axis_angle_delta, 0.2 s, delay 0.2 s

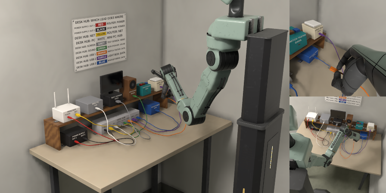R 619 -376 957, 32 1 -95, -4 -100 -2, 0, tips 23 43 128, 24 69 131, 8 54 75, -14 51 67. Base. Camera -680 1600 1760, 56 -76 -32, -80 -59 0

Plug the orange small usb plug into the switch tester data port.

position: 8.6 -3.2 0.7; rotation: -0.06 -0.05 -1.00 4.4; gripper: 0.0; thumb: 0.3 2.2 -1.2; index: 0.5 -2.1 -1.4; middle: 0.0 0.0 0.0; ring: 0.0 0.0 0.0
